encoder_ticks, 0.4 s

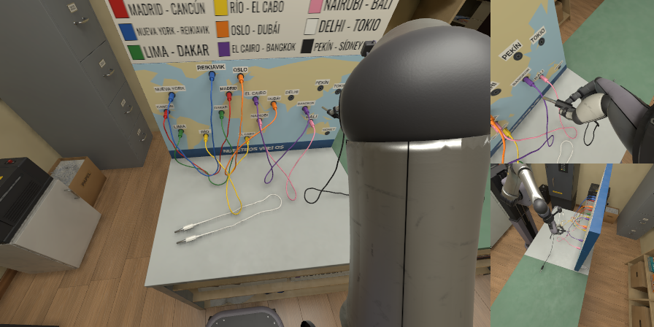R joints 147 -8 -42 89 51 -52 43, 562 -308 294, 45 58 -68, 17 -80 -57, 3, tips 14 28 104, 14 50 105, 5 38 53, -9 37 47. Torso joints 789. Base. Head -6 49. Camera 128 -9 609, 66 -7 -75, -10 -99 0
3717,1957,1569,3063,2630,1452,2542,3,14,28,104,14,50,105,5,38,53,-9,37,47,789,0,0,2048,1983,2602

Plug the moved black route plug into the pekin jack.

3569,1886,1492,2939,2679,1535,2825,0,15,42,99,16,35,100,5,38,53,-9,37,47,789,0,0,2048,1983,2602
